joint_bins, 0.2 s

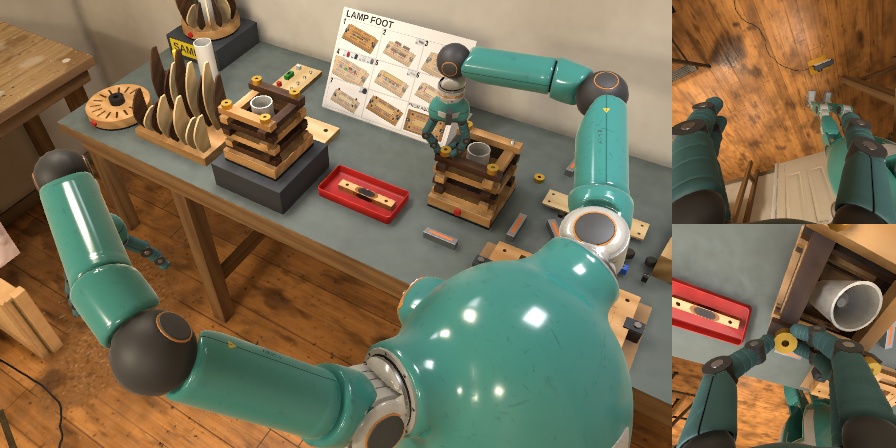R joints 103 75 -84 88 105 -89 166, 511 -326 186, 0 0 -100, -66 -75 0, 17, tips 0 -18 145, 12 15 146, -12 18 146. L joints -6 138 19 77 136 -95 93, 401 457 358, 0 -1 -100, 0 -100 1, 126, tips 0 75 145, 12 -74 147, -12 -74 147. Torso joints 472. Base. Camera -316 449 1112, 60 -34 -73, -53 -84 -5

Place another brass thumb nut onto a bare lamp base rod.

128 128 128 129 127 129 127 40 128 122 130 128 132 129 128 134 129 128 128 128 128 128 128 128 255 128 128 128 128 128 128 128 128 128 128 128 128 128
